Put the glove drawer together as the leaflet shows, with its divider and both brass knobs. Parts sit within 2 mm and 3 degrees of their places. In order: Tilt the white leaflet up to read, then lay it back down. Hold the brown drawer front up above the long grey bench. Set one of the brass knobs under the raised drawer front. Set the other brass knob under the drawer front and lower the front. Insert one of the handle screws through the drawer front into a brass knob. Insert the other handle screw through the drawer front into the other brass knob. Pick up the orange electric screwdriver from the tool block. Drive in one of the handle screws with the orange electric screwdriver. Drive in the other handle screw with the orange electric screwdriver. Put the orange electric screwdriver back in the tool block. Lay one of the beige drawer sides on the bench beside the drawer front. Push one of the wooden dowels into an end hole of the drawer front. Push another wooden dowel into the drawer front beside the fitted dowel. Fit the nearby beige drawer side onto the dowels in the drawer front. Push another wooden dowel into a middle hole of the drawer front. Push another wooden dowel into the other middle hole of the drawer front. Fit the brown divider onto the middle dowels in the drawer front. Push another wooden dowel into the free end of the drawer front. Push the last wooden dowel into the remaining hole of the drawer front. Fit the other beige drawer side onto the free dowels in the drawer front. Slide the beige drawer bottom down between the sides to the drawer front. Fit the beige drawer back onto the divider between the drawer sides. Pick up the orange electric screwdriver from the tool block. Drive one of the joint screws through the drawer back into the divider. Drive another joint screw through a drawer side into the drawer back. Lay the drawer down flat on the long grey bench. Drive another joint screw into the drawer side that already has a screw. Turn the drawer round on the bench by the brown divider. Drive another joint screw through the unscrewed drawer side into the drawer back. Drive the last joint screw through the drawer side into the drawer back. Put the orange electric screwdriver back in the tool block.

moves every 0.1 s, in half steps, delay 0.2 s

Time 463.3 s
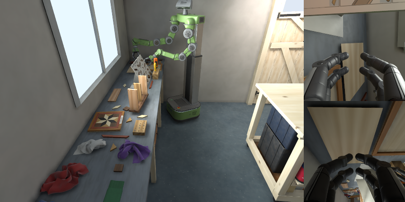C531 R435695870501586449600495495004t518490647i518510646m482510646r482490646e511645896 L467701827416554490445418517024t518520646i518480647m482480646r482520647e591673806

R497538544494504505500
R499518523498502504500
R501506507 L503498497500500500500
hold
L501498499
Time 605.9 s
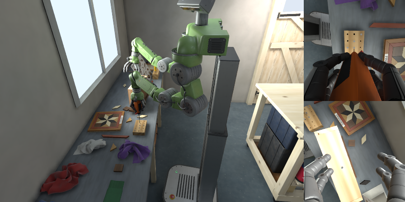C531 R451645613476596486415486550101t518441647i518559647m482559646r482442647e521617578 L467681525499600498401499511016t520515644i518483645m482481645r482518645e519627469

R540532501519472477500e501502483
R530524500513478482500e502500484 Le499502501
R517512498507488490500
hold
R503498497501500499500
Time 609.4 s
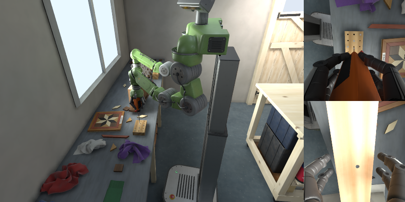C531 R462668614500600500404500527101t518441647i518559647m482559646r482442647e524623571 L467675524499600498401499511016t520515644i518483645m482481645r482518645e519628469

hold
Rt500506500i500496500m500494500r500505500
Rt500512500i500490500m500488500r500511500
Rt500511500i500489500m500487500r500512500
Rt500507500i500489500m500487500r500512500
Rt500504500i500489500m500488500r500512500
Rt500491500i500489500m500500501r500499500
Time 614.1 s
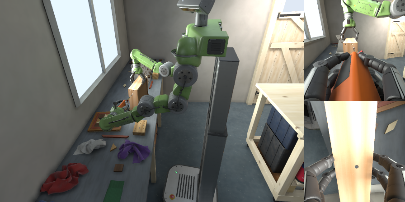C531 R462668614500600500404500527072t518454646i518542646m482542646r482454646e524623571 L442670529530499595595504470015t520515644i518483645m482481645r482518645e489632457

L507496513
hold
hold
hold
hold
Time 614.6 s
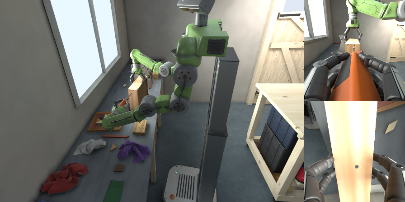C531 R462668614500600500404500527072t518454646i518542646m482542646r482454646e524623571 L442670532527498596596500473015t520515644i518483645m482481645r482518645e491632458

hold
R503494497
hold
hold
L507492504e503504503
L512486513e511508506
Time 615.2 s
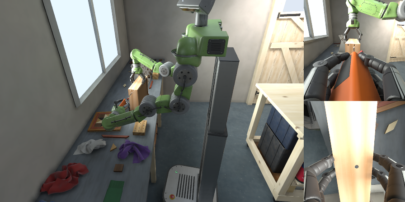C531 R462668614500600500404500527072t518454646i518542646m482542646r482454646e524623571 L442670532527498596596500473015t520515644i518483645m482481645r482518645e491632458

L511488517e511510506
Re496498501 L509492516499500499500e505512506
L507496510
L504496504500500500500
hold
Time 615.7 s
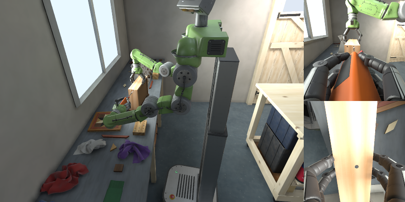C531 R462668614500600500404500527072t518454646i518542646m482542646r482454646e524623571 L444669536527498596596500473015t520515644i518483645m482481645r482518645e494634459

hold
hold
L504498502
L507498504
L505496506
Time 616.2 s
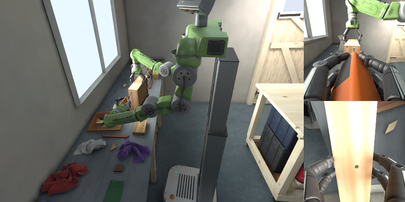C531 R462668614500600500404500527072t518454646i518542646m482542646r482454646e524623571 L444668537527498596596500473015t520515644i518483645m482481645r482518645e494635459

L505496506
L504498507
L505500506
L503498503
hold
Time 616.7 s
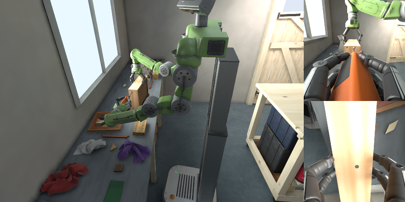C531 R462668614500600500404500527073t518454646i518542646m482543646r482454646e524623571 L445669539527498596596500473015t520515644i518483645m482481645r482518645e494635460

L503496497
hold
Le490486504
L504498502
L504498507
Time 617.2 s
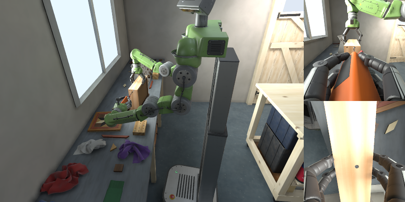C531 R462668614500600500404500527073t518454646i518542646m482543646r482454646e524623571 L445669540527498596596500473015t520515644i518483645m482481645r482518645e495635460

R500496494 L507498510
R500496492 L505494511
R499496490500502500500 L507496510
R499496487 L505496509
R498496486 L507496513
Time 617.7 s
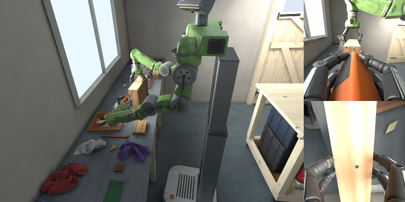C531 R462668613500600500404500527073t518454646i518542646m482543646r482454646e524622570 L445669542527498596596500473015t520515644i518483645m482481645r482519645e494634462

R498496483500502503500 L508496517
L511494517
R496496481499502501500 L511494517
hold
R495496483
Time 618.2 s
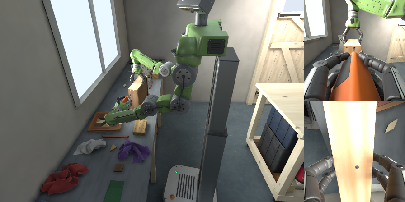C531 R462668613500600501404500528073t518454646i518542646m482543646r482454646e525623570 L445669542527498596596499473015t520515644i518483645m482481645r482519645e494634462

hold
hold
L511494517
hold
hold
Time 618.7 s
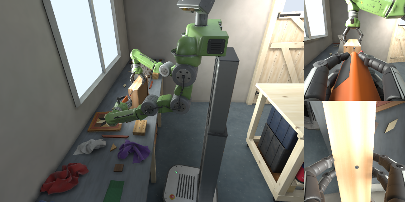C531 R462668613500600501404500528073t517454646i518542646m482543646r482454646e525623570 L445669542527498596596499473016t520515644i518483645m482481645r482519645e494634462

hold
hold
Le500506508
hold
Le501516507
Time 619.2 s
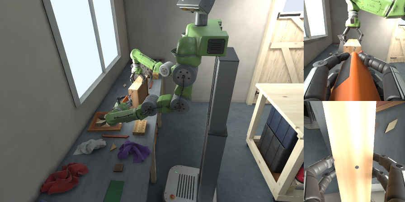C531 R462668614500600501404500528073t517454646i518542646m482543646r482455646e525623570 L445669543527498596596499473016t520515644i518483645m482481645r482519645e494634462

hold
hold
L511494517
Le505524506
hold
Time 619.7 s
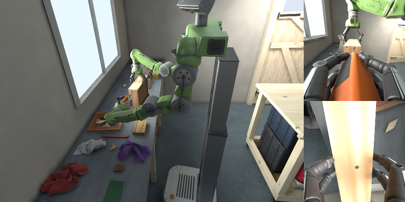C531 R462668614500600501404500528073t517454646i518542646m482543646r482455646e525623570 L445669543527498596596499473016t520515644i518483645m482481645r482519645e495635462

Le504522507
hold
L511494517
hold
Le503518509
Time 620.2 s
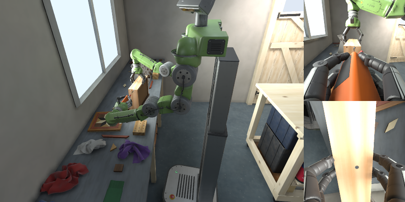C531 R462668614500600501404500528073t517454646i518542646m482543646r482455646e525623570 L445669543527498596596499473015t520515644i518483645m482481645r482519645e495636462

L511494520
Le500514508
hold
hold
L509494513
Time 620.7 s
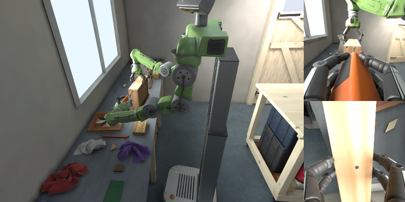C531 R462668614500600501404500529073t517454646i518542646m482543646r482455646e525623570 L445669543527498596596499473015t520515644i518483645m482481645r482519645e496637461

L508494509
L507494504
L506494500
L504496499
L503496497
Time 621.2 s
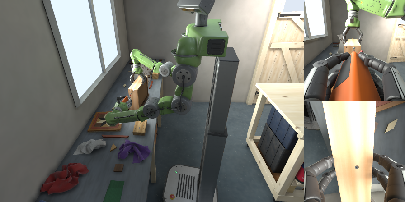C531 R462668613500600501404500528073t517454646i518542646m482543646r482454646e525623570 L445669542527499596596499473015t520515644i518483645m482481645r482518645e496638461

L504496499
hold
hold
hold
hold
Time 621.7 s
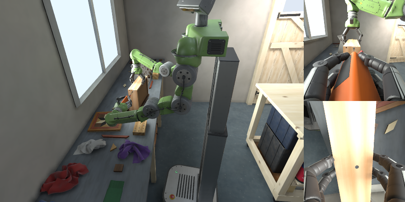C531 R461668612500600501404500528073t518454646i518542646m482543646r482454646e524623570 L445669541527498596596500473016t520515644i518483645m482481645r482518645e496638461

hold
hold
hold
hold
hold
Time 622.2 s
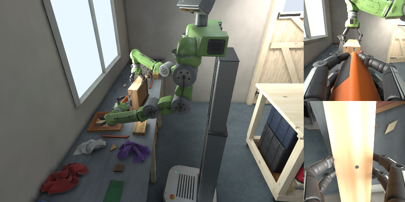C531 R461668612500600501404500528073t518454646i518542646m482543646r482454646e524623570 L445669541527498596596500473016t520515644i518483645m482481645r482518645e496638461

hold
L504496504
L505496506
L505496509
L507496510
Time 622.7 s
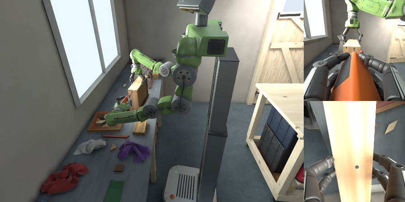C531 R461668612500600501404500528073t518454646i518542646m482543646r482454646e524623570 L445669541527498596596500473015t520515644i518483645m482481645r482518645e496638461

L508496512
L509496513
L508496514
L509496516
hold
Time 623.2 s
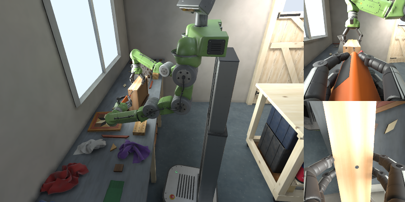C531 R462668613500600501404500529073t518454646i518542646m482543646r482454646e524623570 L445669542527498596596499473016t520515644i518483645m482481645r482519645e496638461

L508496514
hold
hold
hold
L509496513
